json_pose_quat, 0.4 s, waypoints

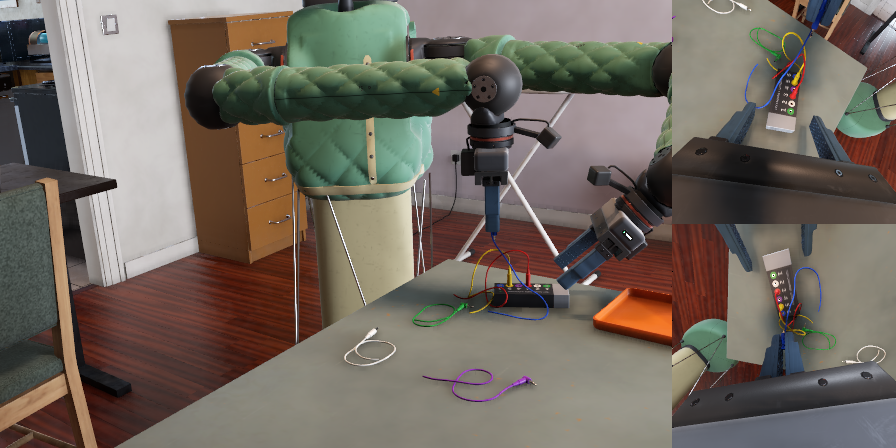R 831 264 125, 0 0 -100, 99 -13 0, 6. L 856 369 55, -10 -73 -68, -99 13 0, 76. Camera 1970 143 479, -95 -10 -29, -8 99 -7
{"right": {"position": [0.831, 0.264, 0.125], "rotation": [0.001, -0.751, -0.660, 0.001], "gripper": 0.006}, "left": {"position": [0.856, 0.369, 0.055], "rotation": [0.303, 0.603, -0.689, 0.264], "gripper": 0.076}}

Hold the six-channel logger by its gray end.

{"right": {"position": [0.831, 0.265, 0.123], "rotation": [0.001, -0.751, -0.660, 0.000], "gripper": 0.000}, "left": {"position": [0.856, 0.369, 0.052], "rotation": [0.305, 0.604, -0.687, 0.267]}}
